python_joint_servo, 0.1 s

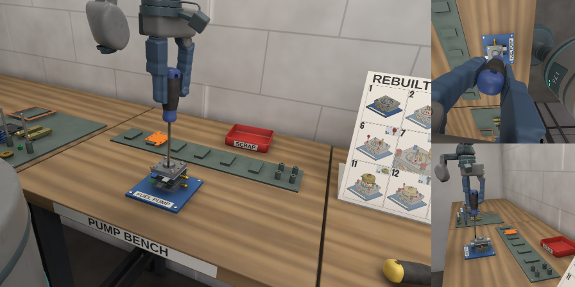R joints 23 10 129 1 41 -92, 389 -153 221, 0 1 -100, -93 37 0, 31. Torso joints 291. Base. Camera -52 -417 372, 85 30 -43, 36 -93 7
arm.servo_j([0.407, 0.183, 2.249, 0.010, 0.707, -1.605])
arm.gripper.move(0.031)
torso.move(0.291)
base.move(0.000, 0.000, 0.000)

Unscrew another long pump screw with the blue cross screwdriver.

arm.servo_j([0.388, 0.189, 2.239, 0.018, 0.716, -1.060])
arm.gripper.move(0.000)
